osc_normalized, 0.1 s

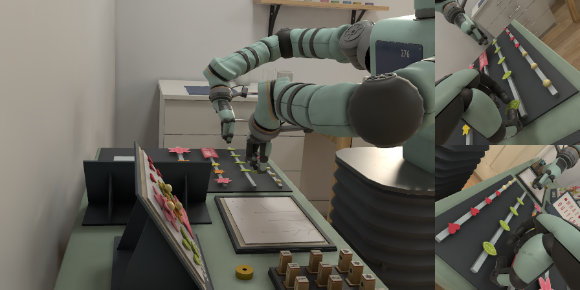R 427 -274 834, 0 0 -100, -1 100 0, 12, tips 14 22 90, 14 57 91, 5 37 62. L 411 0 841, 0 0 -100, -15 99 0, 4, tips 15 -26 91, 15 -49 91, 5 -37 59. Base. Camera 658 920 1152, -17 -95 -26, -99 16 5

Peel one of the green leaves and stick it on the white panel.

[-0.001, 0.002, 0.001, 0.000, 0.000, 0.000, 0.70, 0.000, 0.000, 0.000, 0.000, 0.000, 0.000, 0.000, 0.000, 0.000, -0.016, 0.113, 0.001, -0.001, -0.002, 0.104, 0.95, 0.000, 0.000, 0.000, 0.000, 0.000, 0.000, 0.000, 0.000, 0.000, 0.000, 0.000, 0.000]
